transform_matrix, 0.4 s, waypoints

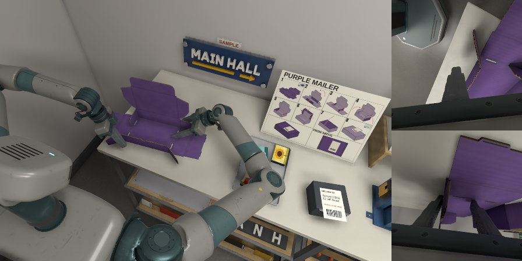R 626 -41 18, -12 77 -62, -99 -14 2, 69. L 447 135 59, 1 -31 -95, 87 46 -14, 0. Base. Camera -5 -351 924, 58 20 -79, 33 -94 1
right matrix: 0.074 -0.990 -0.121 0.626 -0.618 -0.141 0.774 -0.041 -0.783 0.017 -0.622 0.018; gripper: 0.069
left matrix: -0.486 0.874 0.010 0.447 0.829 0.464 -0.311 0.135 -0.276 -0.143 -0.950 0.059; gripper: 0.000
base: 0.000 0.000 0.000

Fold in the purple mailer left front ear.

right matrix: 0.099 -0.987 -0.125 0.621 -0.638 -0.159 0.754 -0.039 -0.764 0.005 -0.645 0.003; gripper: 0.067
left matrix: -0.738 0.670 -0.078 0.463 0.637 0.655 -0.407 0.216 -0.222 -0.350 -0.910 0.042
